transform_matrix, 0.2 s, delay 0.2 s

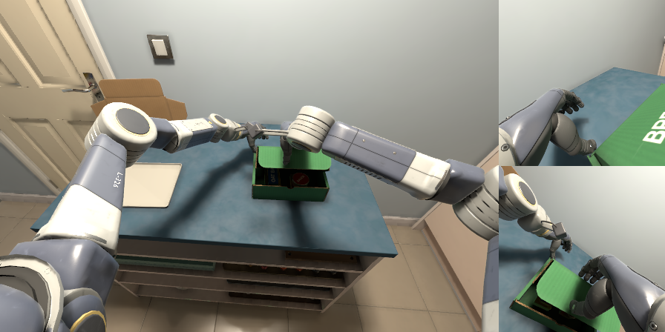R 598 14 1047, 17 3 -98, 97 15 17, 49, tips 15 15 124, 21 78 126, 4 78 126, -12 79 122, -27 81 109. L 755 106 933, 14 -47 -87, -96 16 -24, 68, tips 15 -5 124, 21 -88 125, 4 -88 125, -13 -89 122, -27 -91 109. Base. Head 12 45. Camera 114 18 1461, 69 15 -71, 21 -98 0
right matrix: -0.155 0.973 0.172 0.598 0.988 0.152 0.028 0.014 0.001 0.175 -0.985 1.047; gripper: 0.049; thumb: 0.015 0.015 0.124; index: 0.021 0.078 0.126; middle: 0.004 0.078 0.126; ring: -0.012 0.079 0.122; little: -0.027 0.081 0.109
left matrix: -0.252 -0.958 0.137 0.755 -0.870 0.162 -0.465 0.106 0.424 -0.237 -0.874 0.933; gripper: 0.068; thumb: 0.015 -0.005 0.124; index: 0.021 -0.088 0.125; middle: 0.004 -0.088 0.125; ring: -0.013 -0.089 0.122; little: -0.027 -0.091 0.109
base: 0.000 0.000 0.000
head: 0.211 0.783

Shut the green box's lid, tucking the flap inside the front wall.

right matrix: -0.155 0.908 0.388 0.585 0.988 0.143 0.060 0.011 -0.001 0.393 -0.920 1.013; gripper: 0.048; thumb: 0.015 0.016 0.124; index: 0.021 0.077 0.125; ring: -0.012 0.078 0.122
left matrix: -0.252 -0.958 0.137 0.755 -0.870 0.163 -0.465 0.106 0.423 -0.236 -0.875 0.933; gripper: 0.067; thumb: 0.015 -0.004 0.124
